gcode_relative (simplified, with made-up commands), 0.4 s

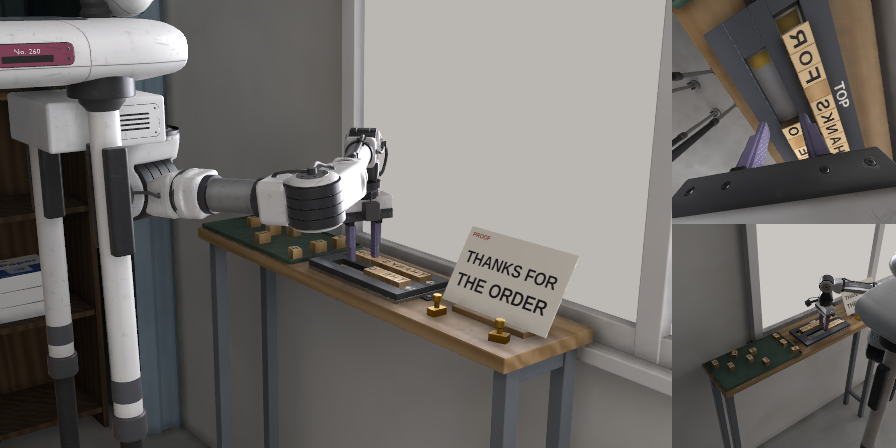R 662 -107 60, 0 0 -100, 98 -22 0, 42. Base. Camera -407 -1441 564, 58 77 -25, 80 -60 0

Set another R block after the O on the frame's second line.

G91 G1 X-10.0 Y67.5 Z2.7 A0.4 B-0.1 C-30.8 S41.7
